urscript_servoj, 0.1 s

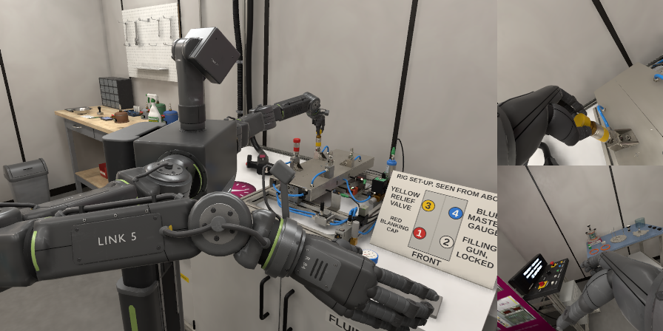R joints 75 113 -62 127 76 -31 103, 453 -413 403, 67 61 -42, 67 -74 0, 81, tips 13 -10 103, 18 89 104, 3 90 105, -11 90 102, -24 88 86. L joints 88 84 -73 35 59 -56 26, 343 863 268, 5 15 -99, -31 -94 -16, 17, tips 12 -23 104, 18 -52 105, 1 -53 105, -8 -36 47, -18 -35 43. Torso joints 775. Base. Camera 370 -769 650, -21 92 -33, 97 23 0
servoj([1.3127, 1.9672, -1.0861, 2.2167, 1.3267, -0.5382, 1.7933]) # right
rq_move(0) # right
set_thumb([0.013, -0.010, 0.103]) # right
set_index([0.018, 0.089, 0.104]) # right
set_middle([0.003, 0.090, 0.105]) # right
set_ring([-0.011, 0.090, 0.102]) # right
set_little([-0.024, 0.088, 0.086]) # right
servoj([1.5286, 1.4725, -1.2757, 0.6174, 1.0313, -0.9749, 0.4581]) # left
rq_move(201) # left
set_thumb([0.012, -0.023, 0.104]) # left
set_index([0.018, -0.052, 0.105]) # left
set_middle([0.001, -0.053, 0.105]) # left
set_ring([-0.008, -0.036, 0.047]) # left
set_little([-0.018, -0.035, 0.043]) # left
set_torso([0.775])
set_base([0.000, 0.000, 0.0000])

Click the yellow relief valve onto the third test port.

servoj([1.3140, 1.9616, -1.0786, 2.2218, 1.3166, -0.5500, 1.8061]) # right
servoj([1.4824, 1.4581, -1.2927, 0.5774, 1.0794, -0.9276, 0.4547]) # left
rq_move(247) # left
set_thumb([0.017, -0.061, 0.084]) # left
set_index([0.016, -0.030, 0.095]) # left
set_middle([0.004, -0.033, 0.094]) # left
set_little([-0.018, -0.034, 0.043]) # left
set_base([0.000, 0.000, -0.0003])
